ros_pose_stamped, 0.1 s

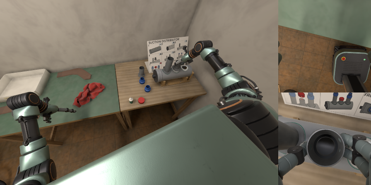R 561 -585 204, 49 1 -87, 5 -100 1, 40, tips 0 -28 145, 12 28 146, -12 30 146. L 520 350 120, 9 0 -100, 0 -100 0, 126, tips 0 75 145, 12 -74 147, -12 -74 147. Base. Head -24 56. Camera 118 -30 714, 51 -23 -83, -41 -91 0
right_pose: {position: {x: 0.5610, y: -0.5846, z: 0.2040}, orientation: {x: -0.967, y: -0.025, z: -0.255, w: 0.000}}
right_gripper: {position: 0.0404}
right_thumb: {thumb_x: 0.0000, thumb_y: -0.0282, thumb_z: 0.1445}
right_index: {index_x: 0.0115, index_y: 0.0285, index_z: 0.1462}
right_middle: {middle_x: -0.0115, middle_y: 0.0301, middle_z: 0.1463}
left_pose: {position: {x: 0.5200, y: 0.3499, z: 0.1199}, orientation: {x: -0.999, y: 0.000, z: -0.043, w: 0.000}}
left_gripper: {position: 0.1261}
left_thumb: {thumb_x: 0.0000, thumb_y: 0.0751, thumb_z: 0.1454}
left_index: {index_x: 0.0115, index_y: -0.0741, index_z: 0.1465}
left_middle: {middle_x: -0.0115, middle_y: -0.0741, middle_z: 0.1465}
base: {forward: 0.0000, left: 0.0000, turn_left: 0.000}
head: {pan: -0.420, tilt: 0.981}

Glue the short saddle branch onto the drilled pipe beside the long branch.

right_pose: {position: {x: 0.5615, y: -0.5849, z: 0.1984}, orientation: {x: -0.967, y: -0.026, z: -0.255, w: 0.001}}
right_gripper: {position: 0.0259}
right_thumb: {thumb_x: 0.0000, thumb_y: 0.0018, thumb_z: 0.1325}
right_index: {index_x: 0.0115, index_y: 0.0037, index_z: 0.1382}
right_middle: {middle_x: -0.0115, middle_y: 0.0032, middle_z: 0.1373}
base: {forward: 0.0001, left: 0.0000, turn_left: 0.000}
